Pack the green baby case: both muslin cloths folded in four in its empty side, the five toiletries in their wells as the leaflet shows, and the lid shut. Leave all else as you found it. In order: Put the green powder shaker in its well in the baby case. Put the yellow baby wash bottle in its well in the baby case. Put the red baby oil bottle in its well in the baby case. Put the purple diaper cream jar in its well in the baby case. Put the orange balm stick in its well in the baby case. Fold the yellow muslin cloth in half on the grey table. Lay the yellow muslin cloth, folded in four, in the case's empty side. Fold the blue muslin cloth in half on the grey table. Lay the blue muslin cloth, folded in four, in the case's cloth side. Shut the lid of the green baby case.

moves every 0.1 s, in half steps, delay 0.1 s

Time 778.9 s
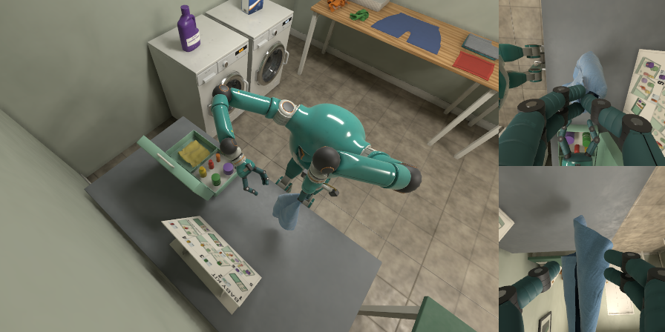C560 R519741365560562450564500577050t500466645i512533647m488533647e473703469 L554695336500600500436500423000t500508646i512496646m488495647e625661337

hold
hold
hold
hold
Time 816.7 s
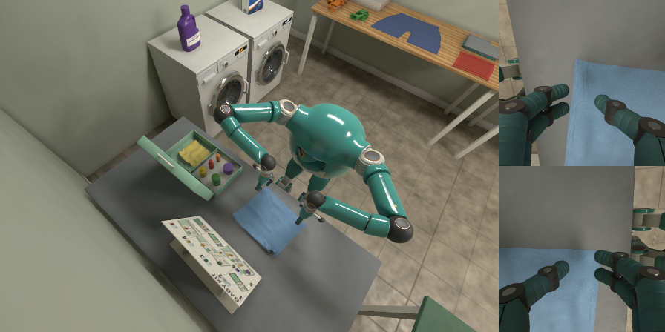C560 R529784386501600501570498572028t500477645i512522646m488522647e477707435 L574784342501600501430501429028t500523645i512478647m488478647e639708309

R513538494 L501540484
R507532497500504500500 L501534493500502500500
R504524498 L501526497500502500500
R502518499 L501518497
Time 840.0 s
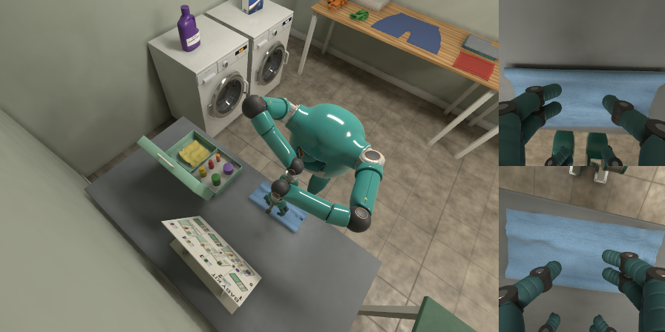C560 R554771372496600494590501456046t500468645i512531646m488531646e511668417 L538771354506600504423501564046t500532646i512469647m488469646e603708319

hold
hold
L500500500
L500500500
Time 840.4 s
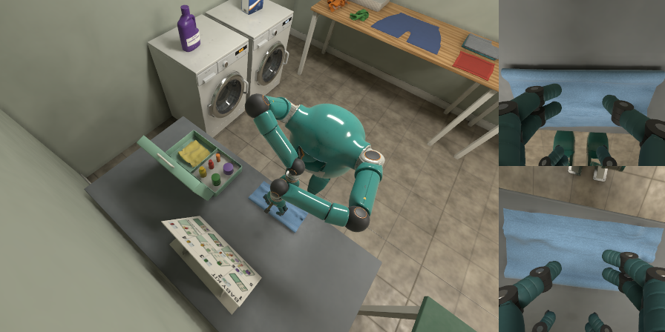C560 R553771372496600494590501456046t500468645i512531646m488531646e511668417 L538771354505600504423501564046t500532646i512469647m488469646e603708319

R501508502 L500508500
R502524504500498500500e513500490 L503524501500498500500
R504540505500496500500e530496479 L507540501500496500500
R504552505500494500500e546492472 L508552503500494500500
R506556504e557492467 L508558503500494500500
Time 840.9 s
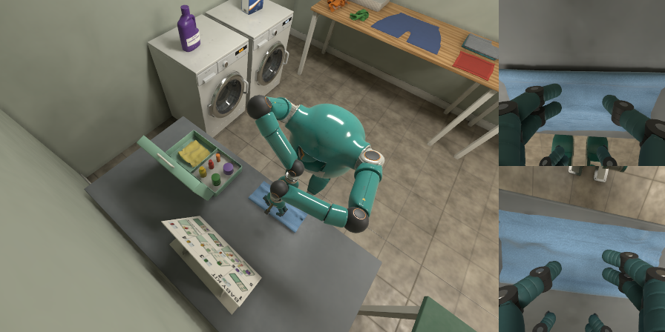C560 R554779373497600494591501459046t500468645i512531646m488531646e517668412 L539779354505600505421501562046t500532646i512469647m488469646e603711318

R504556505500496500500e562498467 L508560503500496500500
R502550504e556502469 L505552502
R501542502e547504473 L503542501500498500500
R500532500e541504479 L500530500
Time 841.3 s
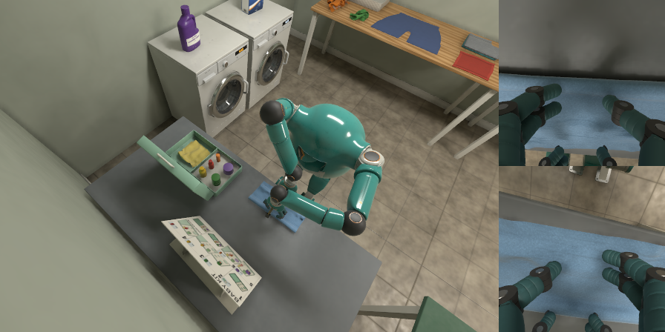C560 R555789374497600494592501461046t500468645i512531646m488531646e529668406 L540789355505600505420501560046t500532646i512469647m488469646e603717318

R500524500e533504485 L500526500
R500514500e520502491 L500516500
hold
R498506501500500500500
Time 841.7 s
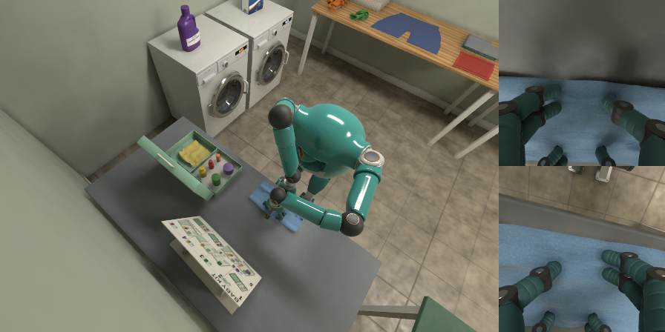C560 R555793374497600494592500461046t500468645i512530646m488531646e533668404 L540793355505600505420501560046t500532646i512469647m488469646e602719318

hold
R498506501i500502501
Rt500504500i500497501m500495500 Lt500495500i500505500m500505500
L501504497
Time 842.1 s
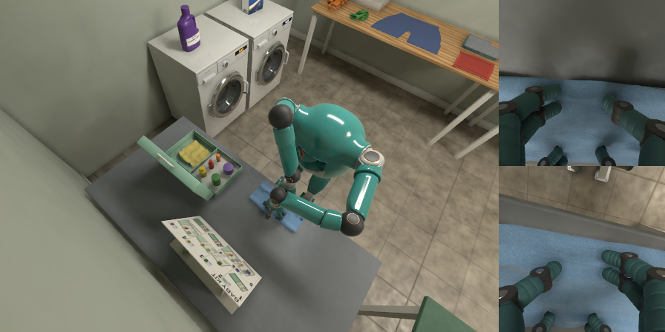C560 R555793374497600494592500461044t500469645i512530646m488530646e533668404 L540793355505600505420501560043t500531646i512470646m488471647e602719318

R498504501 L501502497
Rt500504500i500496501m500496500 Lt500495500i500505500m500505500
Rt500504500m500496500 Lt500495500i500505500m500505500
Rt500504500i500496500m500496500 Lt500495500m500505500
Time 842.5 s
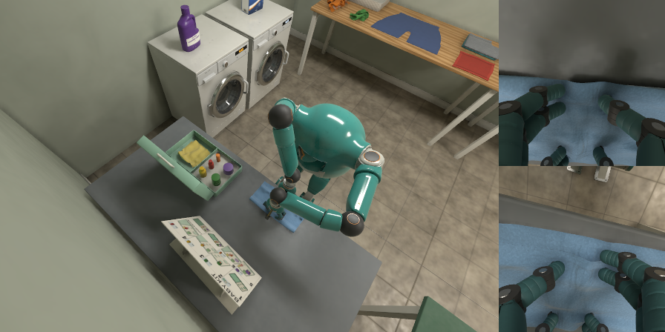C560 R555793373498600493592500461035t500474645i512527646m488525646e533668404 L540793355505600505420501560032t500525645i512476646m488476646e602719318

Rt500504500i500496500m500496500 Lt500495500i500504500m500505500
Rt500504500i500496500m500496500 L500502500t500495500i500504500m500505500
Rt500504500m500496500 Lt500495500i500504500m500505500
Rt500504500i500497501m500496500 Lt500495500i500504500m500505500
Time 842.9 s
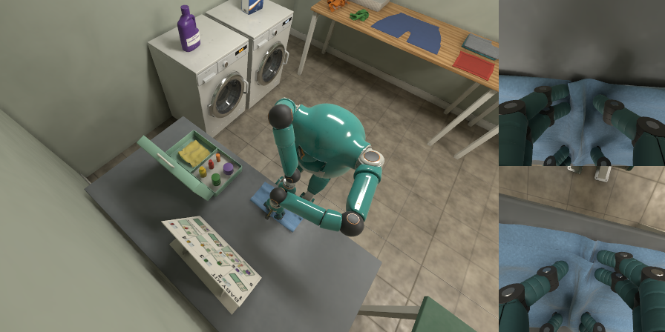C560 R555793374497600494592500461028t500477645i512524646m488521646e533668404 L540793355505600505420501560023t500520645i512479646m488481646e602719318

R500504500t500504500i500497501m500496500 Lt500495500i500504500m500505500
Rt500504500i500497501m500496500 Lt500495500i500504500m500505500
Rt500504500i500496500m500496500 Lt500496500i500504500m500505500
Rt500504500m500496500 Lt500496500i500504500m500505500
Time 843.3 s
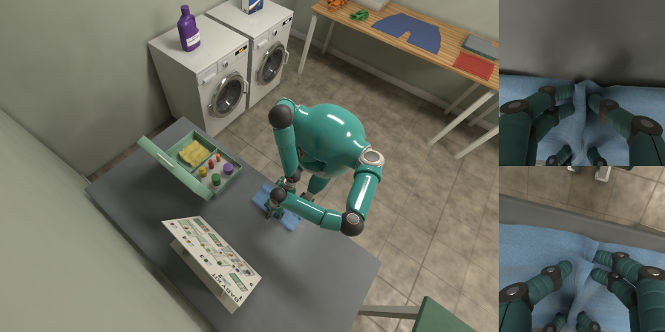C560 R555793373497600494592500461020t500481645i512521646m488517646e533668404 L540793355505600505420501560013t500515645i512483646m488486647e602719318

Rt500504500i500496500m500496500 Lt500495500i500504500m500505500
Rt500504500i500497501m500496500 Li500504500m500505500
Rt500504500i500497501m500496500 Lt500495500i500504500m500505500
Rt500504500i500497501m500496500 Lt500495500i500504500m500506500
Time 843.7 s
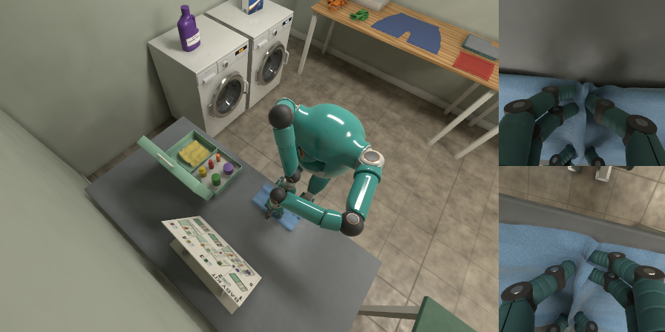C560 R555793373497600494592500461011t500486645i512516646m488512646e533668404 L540793355505600505420501560004t500510646i512487646m488491647e602719318

Rt500504500i500497501m500495500 Lt500495500i500505500m500506499
Rt500504500i500497501m500495500 Lt500495500i500505500m500507499
Rt500504500i500496501m500495500 Lt500499500i500505500m500508499
Rt500505500i500496500m500495500 Li500505500m500503499
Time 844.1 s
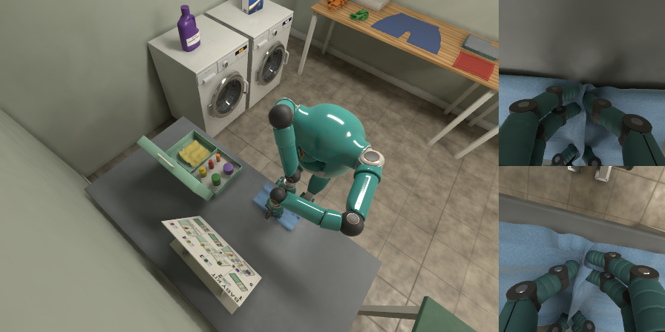C560 R555793373497600494592500461003t500489646i512512646m488508647e533668404 L540793355505600505420501560001t500509647i512490647m488493649e602719318

Rt500505500i500496500m500495500 Li500506499
Rt500505500i500496501m500494500 Li500507499
Rt500500499i500496500m500493499 Li500507499
Rt500500499i500495500m500498499
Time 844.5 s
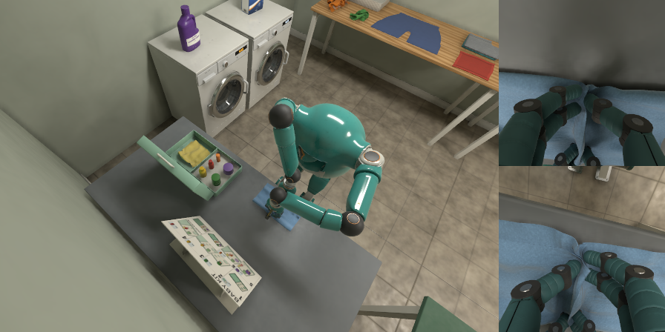C560 R555792373497600493592500461001t500490646i512509647m488506648e534668404 L540793355505600504420501560000t500510647i512493647m488493648e602719318

Ri500494500 Lt500495498i500503499m500505498
Lt500490496i500506497m500508497
R497500504i500495500 L500500500t500486494i500509496m500511495
R499490503i500499499m500498499 L500490500t500486494i500509496m500512495
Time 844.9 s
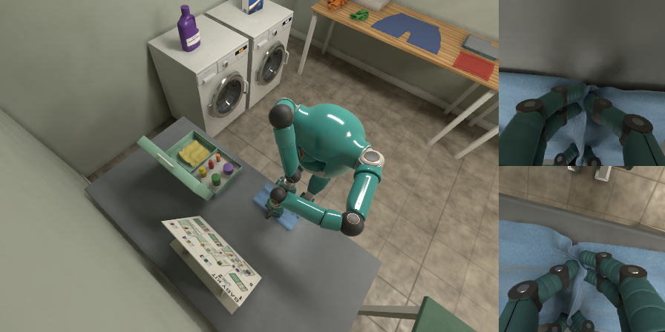C560 R555792374497600494592500461000t500489646i512505647m488507647e533668404 L540793355505600504420501560000t500508646i512494647m488493648e602719318

R500478500t500507498i500496498m500494498 L500476500
R500466500t500511495i500494496m500491496 L500462500
R501464502t500513494i500492496m500490495 L500462500
R501468502 L500468500
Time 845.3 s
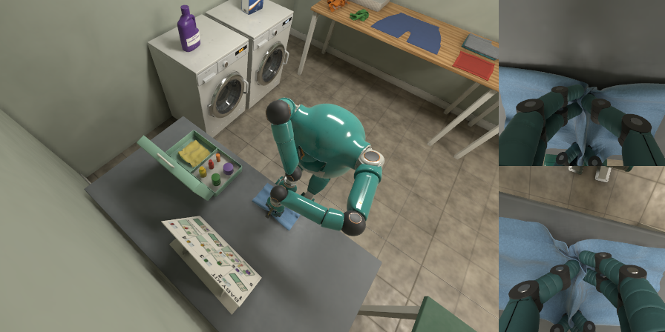C560 R555786374497600494592500461000t500490646i512505647m488505647e530665408 L540786355505600505420501560000t500508646i512494647m488494647e603715318

R500478500i500491496m500490496 L500480500i500509496
hold
L500498500
hold
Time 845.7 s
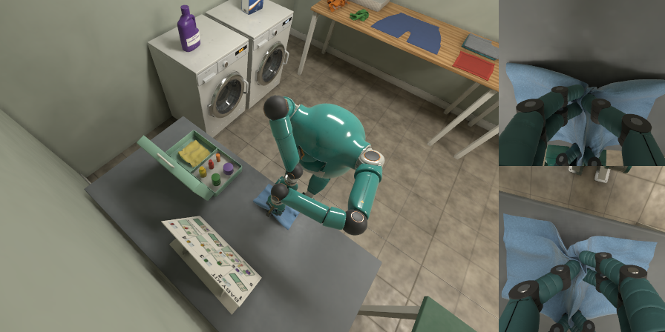C560 R555783374497600494592501461000t500490646i512505647m488505647e529664410 L540783355505600505420501560000t500508646i512494647m488494647e603714318

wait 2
R494478505500492500500 L500478500500492500500
R489454510500482500500 L503454501500480500500e509468500
R484430514499474498500e422492559 L504430503500472500500e512452503
R479418516499468498500e394512570 L504418505500464500500
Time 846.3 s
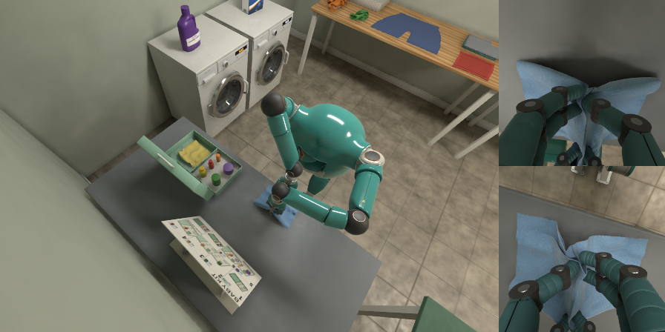C560 R553777375497600494595501469000t500490646i512505647m488505647e520661418 L541777355505600505415501552000t500508646i512494647m488494647e605708318

R471414518500462500500e389526574 L502414508500458500500
R465416521500458500500e399538572 L503416512500454500500
R460424523500456500500e411542568 L501422515500450500500
R456434525502454499500e426544563 L499432522500448500500
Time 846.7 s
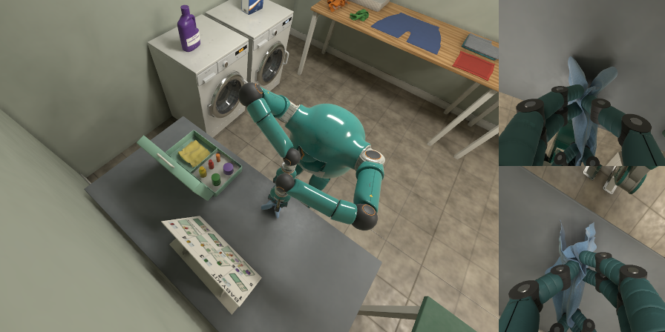C560 R546756380500600492600500501000t500490646i512505647m488505647e497668434 L541756357502600506402501518000t500507646i512494647m488494647e607697320

R453442527502452499500e440540561 L498442525500446500500
R451446527500452500500e456530561 L498446528500444500500
R452452525500450500500e469518561 L495450531500442500500
R452458525500450500500 L493458537502442499500
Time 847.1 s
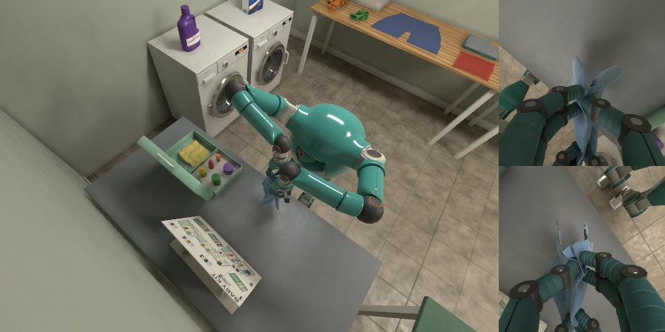C560 R535744386503600494593499537000t500490646i512505647m488505647e487675447 L541744364499600507403501476000t500507646i512494647m488494647e607688324

R448464526500450500500 L489464543502444499500
R447468525500450500500 L485468547500444500500
R446474525500450500500 L482474551500442500500
R446476525500450500500 L481476553500442500500
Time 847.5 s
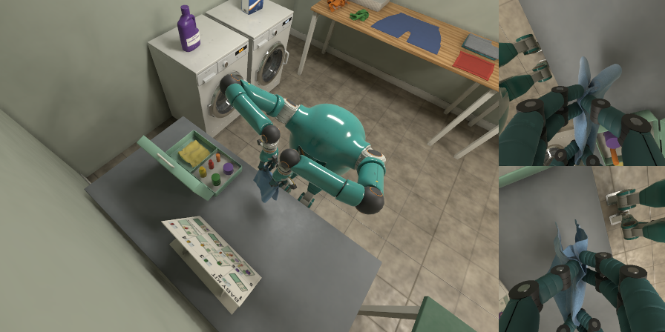C560 R525737391505600495577499564000t500490646i512505647m488505647e482680459 L538738372497600506418501443000t500507646i512494647m488495647e603681330

R446480525500450500500 L480480556500444500500
R446484525500450500500 L475484560500444500500e475464549
R447488525501452502500 L473488559500446500500
R451492523501456502500 L471492560500450500500
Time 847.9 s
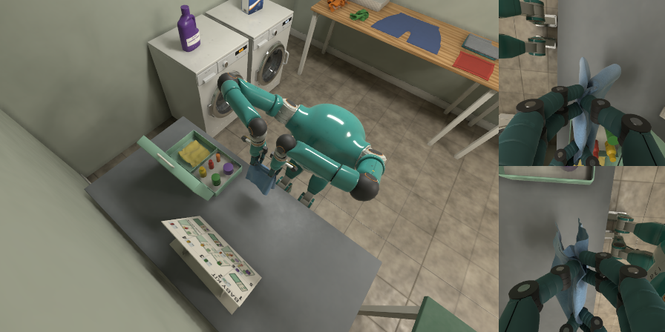C560 R512733397507600498544499590000t500490645i512505647m488505647e480684467 L532733386495600504453502412000t500507646i512494647m488495647e597674341

R460496519500464500500 L475496549500458500500
R469496514500472500500 L480496538501468502500
R484498508501484502500 L490498520501482502500
hold
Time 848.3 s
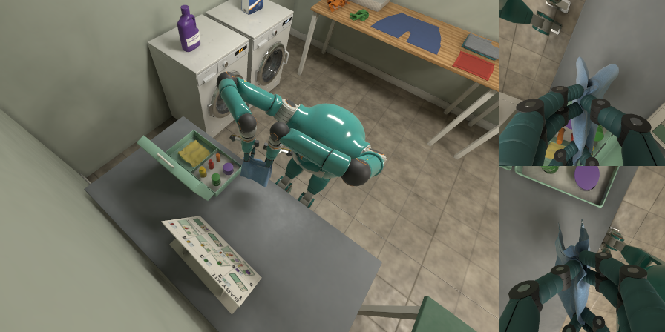C560 R505732400507600500525499597000t500490645i512505647m488505647e479687471 L528732394494600503475502403000t500507646i512494647m488495647e592671349

R500500500 L502500499
R500500500500500500500
hold
hold
